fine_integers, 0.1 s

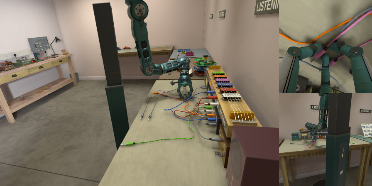R 351 -53 17, 2 -7 -100, 41 91 -6, 23, tips 0 -18 153, 17 10 153, -18 10 152. Base. Camera -89 -1029 505, 12 92 -38, 98 -16 -10
35099,-5332,1710,6472,30404,-1029,2252,0,-1814,15284,1733,1001,15281,-1778,1027,15237,0,0,0

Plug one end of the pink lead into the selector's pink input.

35111,-5331,1389,6453,30385,-1046,1405,0,-1481,15279,1244,707,15273,-1385,830,15235,10,0,3
